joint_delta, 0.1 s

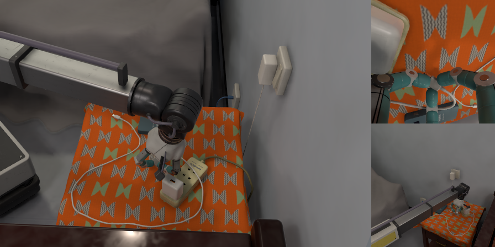R joints -27 222 236 5 -105 -161, 783 396 588, -27 -5 -96, -95 -14 27, 14, tips 0 -13 132, 14 7 132, -15 6 133. Torso joints 345. Camera 1221 9 1382, -45 50 -74, 69 72 6

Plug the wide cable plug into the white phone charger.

R501501501504494497486t500505497i490496494m510496494
